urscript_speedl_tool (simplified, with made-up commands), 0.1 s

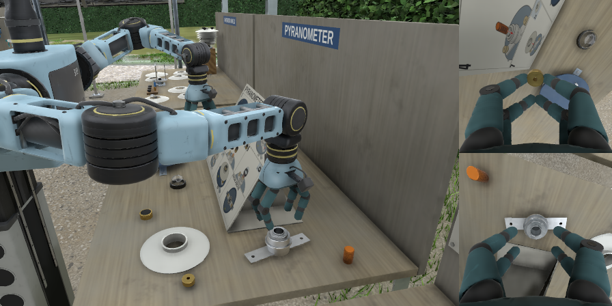R 94 407 587, 0 100 1, -90 0 -44, 54, tips 19 -35 131, 19 35 131, -19 35 131, -19 -35 131. L -106 349 1035, 0 100 0, -79 0 -61, 19, tips 19 17 130, 19 -18 131, -19 -7 127, -19 7 127. Base. Camera 498, -1 41 91, 100 3 0

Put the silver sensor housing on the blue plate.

right: speedl(in_tool([0.001, 0.000, 0.039, 0.00, 0.00, 0.00]), a=5)
right: rq_move(131)
right: set_thumb([0.000, 0.000, 0.000])
right: set_index([0.000, 0.000, 0.000])
right: set_middle([0.000, 0.000, 0.000])
right: set_ring([0.000, 0.000, 0.000])
left: speedl(in_tool([0.000, 0.000, 0.000, 0.00, 0.00, 0.00]), a=5)
left: rq_move(244)
left: set_thumb([0.000, 0.000, 0.000])
left: set_index([0.000, 0.000, 0.000])
left: set_middle([0.000, 0.000, 0.000])
left: set_ring([0.000, 0.000, 0.000])
set_base([0.000, 0.000, 0.00])
